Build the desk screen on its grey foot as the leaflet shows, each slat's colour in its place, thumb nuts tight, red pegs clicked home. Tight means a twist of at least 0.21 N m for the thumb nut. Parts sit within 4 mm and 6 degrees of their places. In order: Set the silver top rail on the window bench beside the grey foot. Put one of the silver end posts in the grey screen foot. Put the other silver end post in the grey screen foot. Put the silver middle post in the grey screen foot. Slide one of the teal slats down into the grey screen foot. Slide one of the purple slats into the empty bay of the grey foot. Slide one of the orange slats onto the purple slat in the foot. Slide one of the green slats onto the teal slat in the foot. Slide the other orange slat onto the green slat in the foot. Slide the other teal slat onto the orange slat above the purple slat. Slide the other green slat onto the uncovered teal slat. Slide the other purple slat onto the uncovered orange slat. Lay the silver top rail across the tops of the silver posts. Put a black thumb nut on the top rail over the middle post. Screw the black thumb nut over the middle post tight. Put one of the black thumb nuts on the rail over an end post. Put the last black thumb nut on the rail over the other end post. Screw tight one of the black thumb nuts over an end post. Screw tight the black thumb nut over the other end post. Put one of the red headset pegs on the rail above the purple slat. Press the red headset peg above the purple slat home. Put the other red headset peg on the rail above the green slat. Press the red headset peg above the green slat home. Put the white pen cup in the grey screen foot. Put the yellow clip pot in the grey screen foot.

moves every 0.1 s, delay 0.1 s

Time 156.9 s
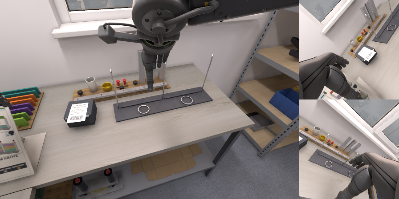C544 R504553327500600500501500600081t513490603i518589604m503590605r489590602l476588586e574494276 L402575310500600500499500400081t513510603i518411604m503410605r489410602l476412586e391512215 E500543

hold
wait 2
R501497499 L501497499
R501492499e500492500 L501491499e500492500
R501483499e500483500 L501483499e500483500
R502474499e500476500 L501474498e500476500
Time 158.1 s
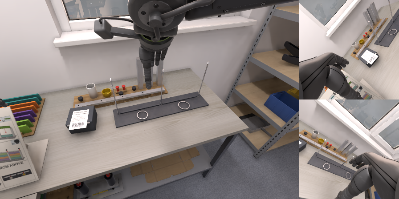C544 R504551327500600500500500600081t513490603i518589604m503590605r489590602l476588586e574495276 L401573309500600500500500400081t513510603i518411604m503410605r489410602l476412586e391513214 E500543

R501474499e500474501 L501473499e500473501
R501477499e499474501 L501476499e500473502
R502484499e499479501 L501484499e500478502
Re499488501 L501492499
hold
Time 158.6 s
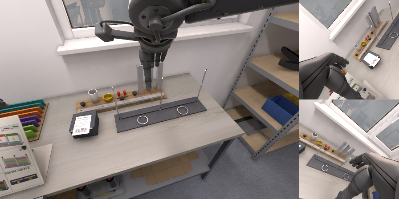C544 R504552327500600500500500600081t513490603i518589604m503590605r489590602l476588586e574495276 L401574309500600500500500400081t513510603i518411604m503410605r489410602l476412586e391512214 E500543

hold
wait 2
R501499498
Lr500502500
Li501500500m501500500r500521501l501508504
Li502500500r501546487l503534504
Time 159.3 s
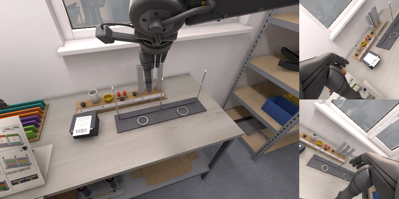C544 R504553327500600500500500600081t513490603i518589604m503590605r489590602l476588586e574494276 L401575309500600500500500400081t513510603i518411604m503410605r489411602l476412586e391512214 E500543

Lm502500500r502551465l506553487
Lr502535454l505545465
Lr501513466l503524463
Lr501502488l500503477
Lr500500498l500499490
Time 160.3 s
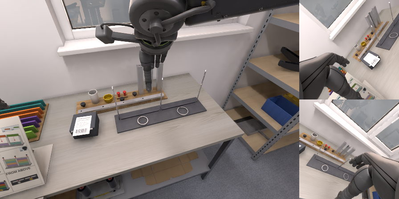C544 R504553327500600500500500600081t513490603i518589604m503590605r489590602l476588586e574494276 L401575309501600500500500400081t513511603i520411604m505410605r492467556l482467550e391512214 E500543

L499511494501495491500e485530490
L501515495502495489500e483537491
L506518497502496487500e481545493
L513521500501497486500e480550498
L521522505500499486500e480554506
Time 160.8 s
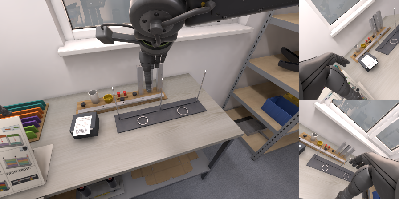C544 R504553327500600500500500600081t513490603i518589604m503590605r489590602l476588586e574494276 L402581308517599503507502400081t513511603i520411604m505410605r492467556l482467550e385525210 E500543

L529522510499502486500e481554515
L537519515499505488500e482554525
L544515518499507490500e484549532
L549510520499509494500e487541542
Re499500500 L551506521499510497500e491531548
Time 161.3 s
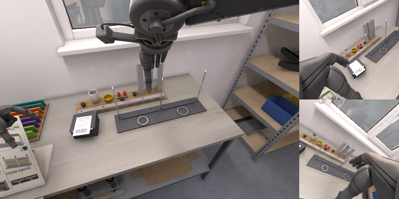C544 R504553327500600500500500600081t513490603i518589604m503590605r489590602l476588586e574494276 L416589313534594500502500400081t513511603i520411604m505410605r492467556l482467550e377547216 E500543

L550501520499511502500e495519551
L546496519500511506500e498507552
L541492516501509509500e501498550
L534489514502508512500e504493546
Re499498502 L526488512502506514500e505482539
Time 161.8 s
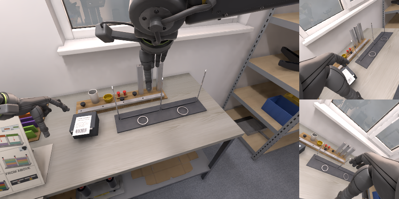C544 R504552327500600500500500600081t513490603i518589604m503590605r489590602l476588586e574494276 L434589321529596495488498401081t513511603i520411604m505410605r492467556l482467550e375555237 E500543

L518487510503504515500e507476533
L511486509503502515500e507470526
L505485507504500516500e507469520
L501487505503499513500e506474513
L500490503503499510500e505481509
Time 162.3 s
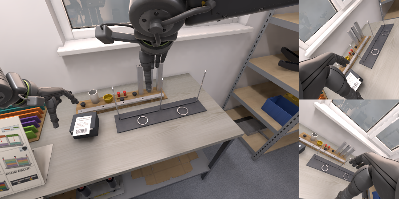C544 R504553327500600500500500600081t513490603i518589604m503590605r489590602l476588586e574494276 L440585325508600497484499401081t513511603i520411604m505410605r492467556l482467550e377546250 E500543

L499492502502499507500e504486506
hold
hold
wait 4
L502498498
hold
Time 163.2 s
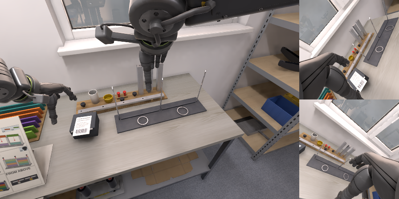C544 R504553327500600500500500600081t513490603i518589604m503590605r489590602l476588586e574494276 L439582326500600500485500401081t513511603i520411604m505410605r492467556l482467550e378541252 E500543

hold
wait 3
Ri501500500r500493501l500499501
Rm501500500r500468497l501483506
Ri502500500m502500500r501447476l505456499
Rr502453458l506447476
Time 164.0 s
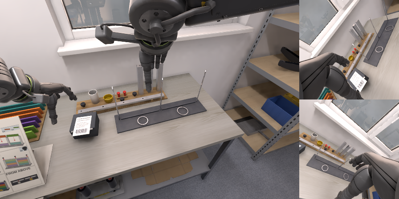C544 R504553327500600500500500600081t513490603i518589604m503590605r489580603l476584588e574494276 L439582326500600500485500401081t513511603i520411604m505410605r492467556l482467550e378541252 E500543

Rr502475461l504463460
Rr500495476
Rr500500490l500500484
Rr500500495l501501495
R500500498500500501500r501500498
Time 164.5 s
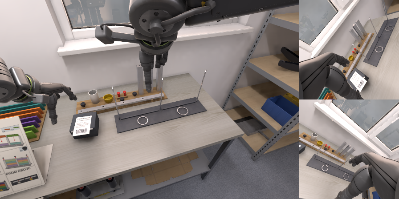C544 R504553327500600500500500600081t513489603i520589604m505590605r491534558l482533553e574494276 L439582326500600500485500401081t513511603i520411604m505410605r492467556l482467550e378541252 E500543

R496501497497502506500r501500499
R488504493492506514500r500500499l500500499e502505506
R477507490485511525500e504508509
R466506486477518537500e506511512
R455500484468525548500e509516516
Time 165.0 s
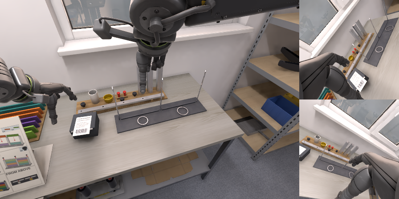C544 R499554325487599493505508600081t513489603i520589604m505590605r492534556l482533550e575495278 L439582326500600500485500401081t513511603i520411604m505410605r492467556l482467550e378541253 E500543

R448489486458534558500e511521519
R445473494447543565500e513525522
R449457508435552570500e515529523
R461444530423559574500e517533524
R481439556412565576500
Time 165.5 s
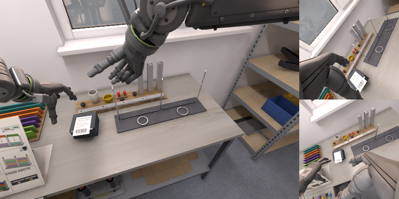C544 R476547320413542474516574566081t513489603i520589604m505590605r492534556l482533550e579503285 L439582326500600500485500401081t513511603i520411604m505410605r492467556l482467550e378541252 E500543

R508445582402568578500
R537464603394568580500
R565492614391567582500
R588519615398567581500
R604540605410566575500
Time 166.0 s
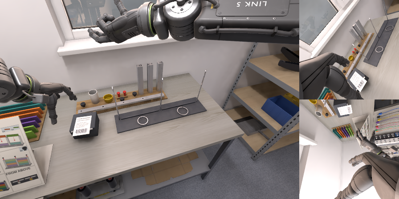C544 R479525357440469574427559465081t513489603i520589604m505590605r492534556l482533550e586519293 L439582326500600500485500401081t513511603i520411604m505410605r492467556l482467550e378541252 E500543

R611556586422567567500
R611568562430565560500
R602576537436563554500
R590578514442559548500
R574574497448554541500e506517503
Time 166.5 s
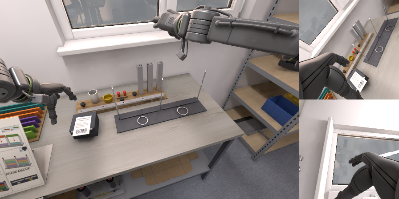C544 R525550392517560578420462547081t513489603i520589604m505590605r492534556l482533550e592531296 L439582326500600500485500401081t513511603i520411604m505410605r492467556l482467550e378541252 E500543

R558566485454548534500
R543553479461540528500
R530541478469532521500
R521528481477523515500
R513516487485514508500
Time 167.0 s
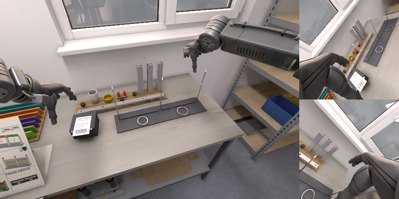C544 R548578385507599513487487598081t513489603i520589604m505590605r492534556l482533550e595538296 L439582326500600500485500401081t513511603i520411604m505410605r492467556l482467550e378541252 E500543

R507507492492507504500
hold
R500500498
hold
hold
hold
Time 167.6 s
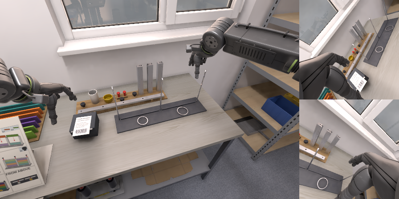C544 R551582382500600500501500600081t513489603i520589604m505590605r492534556l482533550e596539296 L439582326500600500485500401081t513511603i520411604m505410605r492467556l482467550e378541252 E500543

R501499499
R501498498
Re498495500
hold
hold
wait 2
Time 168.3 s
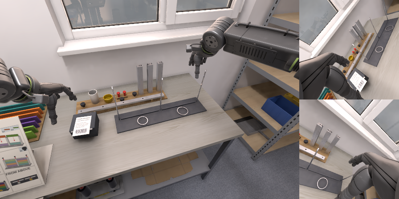C544 R551582382500600500501500600081t513489603i520589604m505590605r492534556l482533550e596538296 L439582326500600500485500401081t513511603i520411604m505410605r492467556l482467550e378541252 E500543

B501500501
B507504510
L501500499 B518511526
B531519545
B541524558
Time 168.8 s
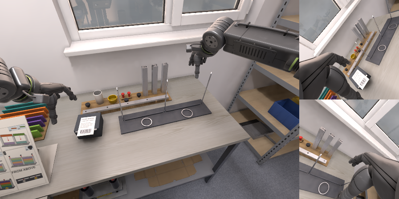C544 R551582383499600500500500600081t513489603i520589604m505590605r492534556l482533550e596538295 L438581327500600500485500401081t513511603i520411604m505410605r492467556l482467550e378541255 E500543

B546528566
B546528566
B541525559
B532519546
B520512529
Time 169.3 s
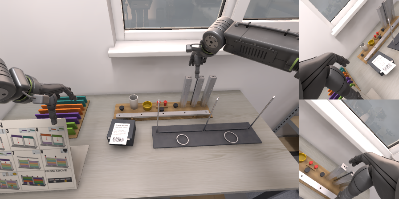C544 R552583381500600499501501600081t513489603i520589604m505590605r492534556l482533550e599537291 L439583325501600499485499401081t513511603i520411604m505410605r492467556l482467550e381541251 E500543

hold
hold
hold
hold
L498501502500500500500
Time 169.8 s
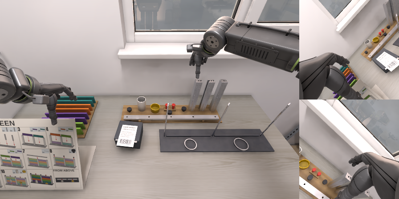C544 R551582381500600500501500600081t513489603i520589604m505590605r492534556l482533550e595538297 L439582326500600500485500401081t513511603i520411604m505410605r492467556l482467550e377541253 E500543

hold
hold
hold
hold
hold
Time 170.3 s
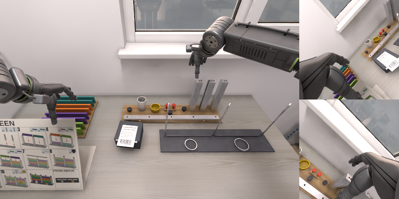C544 R551582382500600500501500600081t513489603i520589604m505590605r492534556l482533550e596538296 L439582326500600500485500401081t513511603i520411604m505410605r492467556l482467550e378541252 E500543

hold
R500500499
Rt500502501i500496501m500498500 Lt500498500i500504501m500502500
R501506498t500507501i500490501m500493500 L504504502t500493501i500510501m500507500
R501515499t500511501i500486501m500488500 L509509507500499500500t500488501i500514501m500512500e505497515
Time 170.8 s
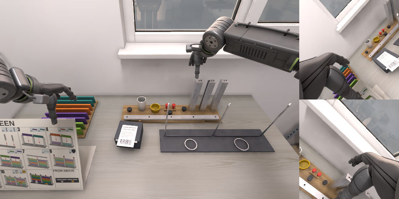C544 R551582381500600500500500600081t513490604i520587605m505589605r492534556l482533550e596538296 L439582326500600500485500401081t513509604i520413605m505411605r492467556l482467550e378541252 E500543

R501530499t500512501i500488500m500488500 L516519516t500485501i500512500m500512500
R501543500t500512500i500489500m500488500 L522527525500498500500t500487500i500511500m500512500
R501555500t500512500i500490500m500488500 L528535531500498500500t500488500i500510500m500512500
R501562499t500510500i500495500m500490500e498528506 L532540535501497500500t500494500i500505500m500510500
R500566498t500505500i500496500m500495500e496527505 L534543537501497500500t500495500i500504500m500505500
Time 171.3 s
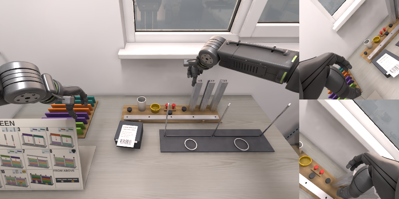C544 R551598382500600499501501600048t513508605i520568606m505570605r492534556l482533550e596544297 L447592335500600499487499401047t513491604i520432606m505430605r492467556l482467550e383538263 E500543

R500567498 L535544538501497500500t500496500m500501500
R500568499t501514498i500491499m500494499r500500498l500500499 L535544538501497500500t501485498i500508499m500505499r500500498l500500498
R501568499t500501500i500499500m500499500r500501500l500499500 L535544538501497500500t499500500i500501500m500501500r500500499l501500500e542513551
R500568499i500501500r500500501l500500501 L535544538501497500500t500502500e545517548
R500567498501500500500r500500501l500500501 L535544538501497500500r500500501l500500501e547521544
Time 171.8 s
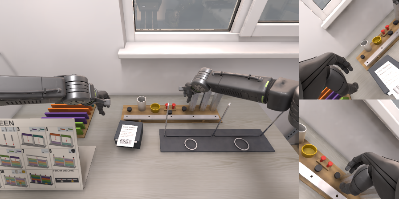C544 R551626382500600499500501600033t513517604i520562605m505564605r492534555l482533550e594556299 L461610351500600499491499400033t513482604i520437605m505435605r492467555l482467549e398539285 E500543

R500562498 L535543538e547528539
R500556498t500499500 L534543538501497500500e548531534
R500544498 L534543538502497500500e552533531
R500532499 L534544538502497500500e554535527
R500518499 L535543539502497499500e559538523
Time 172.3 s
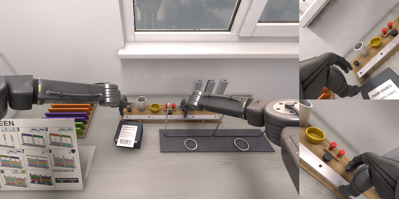C544 R551650381500600500501500600040t513513605i520565605m505566605r492534556l482533550e587570301 L475629367499600499495499400040t513487604i520435605m505434605r492467556l482467550e417549301 E500543

L534543538501497500500
L529542533501497500500
R500500498 L522542525e547549502
L513536515
R499499498 L505529507
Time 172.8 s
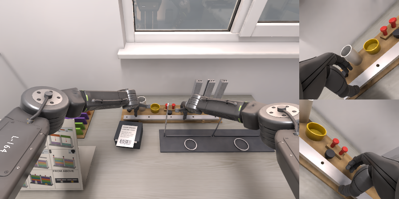C544 R551654382500600500501500600040t513513605i520565605m505566605r492534556l482533550e585573301 L488648381500600499499499400040t513487604i520435605m505434605r492467556l482467550e440566308 E500543

L500518502
hold
hold
hold
L500499498
hold
